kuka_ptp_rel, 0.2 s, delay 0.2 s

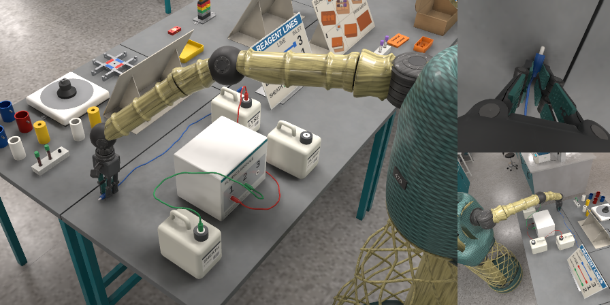R joints 87 35 34 41 -36 -51 -50, 919 -582 20, 8 6 -100, 60 -80 0, 14. Torso joints 814. Base. Camera 849 807 1396, -19 -72 -67, -97 26 0

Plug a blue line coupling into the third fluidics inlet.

PTP_REL {A1 1.31, A2 0.41, A3 -0.58, A4 1.38, A5 -0.30, A6 0.07, A7 0.54}
GRIP(0.0)
